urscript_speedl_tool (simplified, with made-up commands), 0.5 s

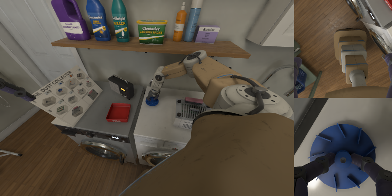R 45 595 592, -11 95 30, 94 0 34, 19, tips 0 -18 145, 0 17 146. L -339 161 119, 0 100 0, 71 0 71, 126, tips 0 75 146, 0 -74 147. Base. Head -45 44. Camera 647, 0 70 72, 100 0 0

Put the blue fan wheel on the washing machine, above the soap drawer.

right: speedl(in_tool([-0.178, -0.141, -0.068, 0.00, 0.00, 0.00]), a=5)
right: rq_move(246)
right: set_thumb([0.000, 0.000, 0.000])
right: set_index([0.000, 0.000, 0.000])
left: speedl(in_tool([0.001, 0.000, 0.000, 0.00, 0.00, 0.00]), a=5)
left: rq_move(0)
left: set_thumb([0.000, 0.000, 0.000])
left: set_index([0.000, 0.000, 0.000])
set_base([0.000, 0.000, 0.000])
set_head([0.00, 0.00])
